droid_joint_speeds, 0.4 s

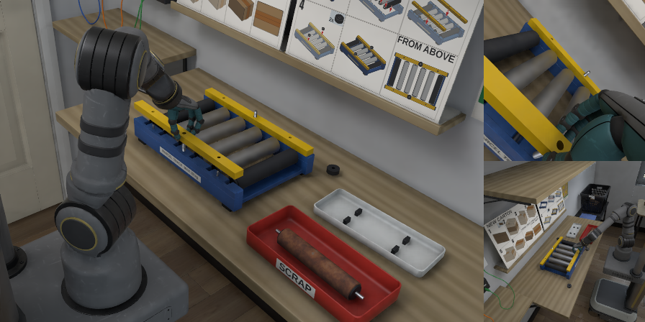R joints 61 9 104 125 -54 41 81, 396 206 107, -1 0 -100, 100 -3 -1, 20, tips 12 22 105, 17 54 105, 3 54 105. Torso joints 455. Base. Camera -259 -650 766, 58 59 -56, 74 -68 5

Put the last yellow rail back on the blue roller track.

[-0.11, -0.16, -0.17, 0.04, 0.11, -0.16, -0.03, 0.94, 0.000, 0.000, 0.000, 0.000, 0.000, 0.000, 0.000, 0.000, 0.000, 0.000, 0.000, 0.000, 0.000]
